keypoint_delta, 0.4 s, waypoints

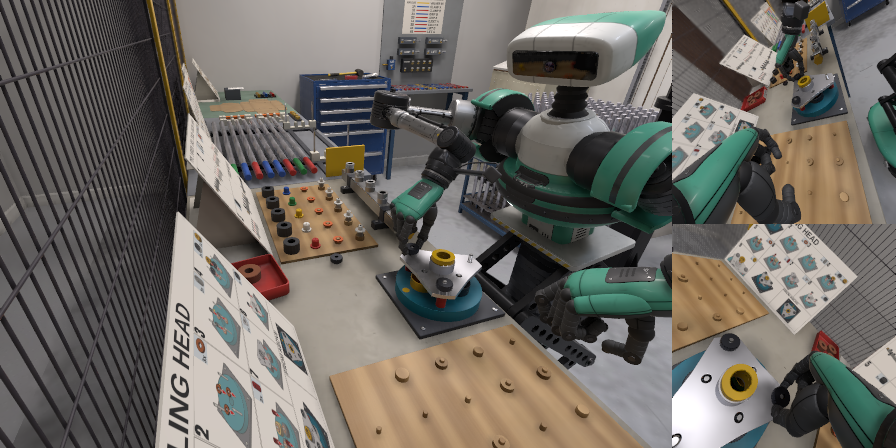R 164 395 623, 0 100 0, -83 0 -56, 12, tips 15 28 124, 15 66 125, 7 45 63, -10 43 56, -22 42 51. L 306 336 315, 1 100 0, 75 -1 -66, 24, tips 17 -20 107, 17 -74 108, 7 -43 74, -10 -40 66, -21 -39 59. Base. Camera 480, 1 48 88, 100 -1 0

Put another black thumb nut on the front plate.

R499501501505499502497499497t500496500i500504500m500500500r500500500l500500500 L499500501497499503504499497t500500500i500500500m500500500r500500499l500500500 B500500500
